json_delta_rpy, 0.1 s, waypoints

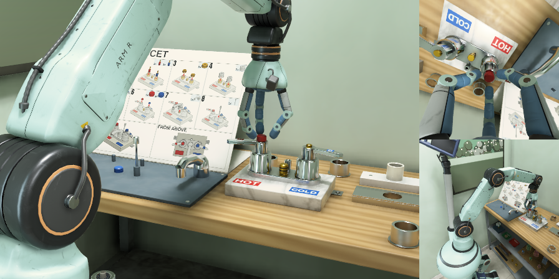R 548 -8 118, -1 0 -100, -10 99 0, 33, tips 0 -25 147, 21 12 147, -21 12 147. Base. Camera -411 -476 387, 82 51 -26, 53 -85 1

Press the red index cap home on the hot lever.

{"arm": {"position": {"x": 0.1, "y": 0.0, "z": 7.7}, "rotation": {"roll": -0.1, "pitch": -0.2, "yaw": 0.2}, "index": {"index_x": -0.2, "index_y": 0.0, "index_z": 0.0}, "middle": {"middle_x": 0.2, "middle_y": 0.0, "middle_z": 0.0}}, "base": {"forward": -0.3, "left": -0.3, "turn_left": 0.0}}
